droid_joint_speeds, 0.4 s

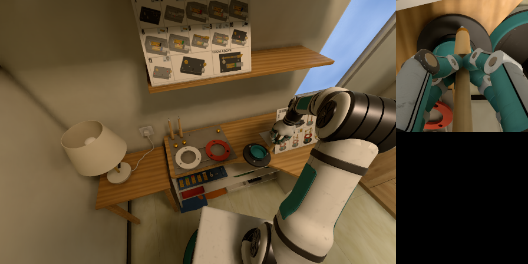R joints 14 30 96 0 53 -167, 604 -138 165, 0 0 -100, -89 46 0, 7, tips 0 -12 146, 13 -3 146, 7 9 146, -6 9 146, -10 -3 147. Torso joints 674. Camera 19 202 817, 64 13 -75, 20 -98 0

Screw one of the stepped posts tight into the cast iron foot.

[0.00, 0.05, 0.02, 0.00, -0.08, 0.00, 0.79, 0.000, 0.000, 0.000, -0.003, -0.003, 0.000, 0.000, 0.000, 0.000, 0.000, 0.000, 0.000, 0.000, 0.001, -0.002, 0.000]
